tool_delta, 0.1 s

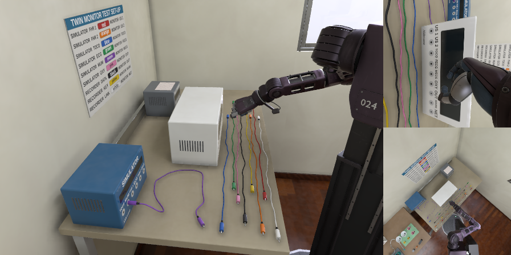R 177 525 1006, -25 78 58, -92 1 -40, 12, tips 14 22 91, 14 57 91, 5 36 62, -8 34 55, -18 33 50. Base. Camera 666, -2 49 87, 100 4 0

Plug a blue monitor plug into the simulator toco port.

R457465529505495506499t500500500i500500500m500500500r500500500l500500500 B500500500
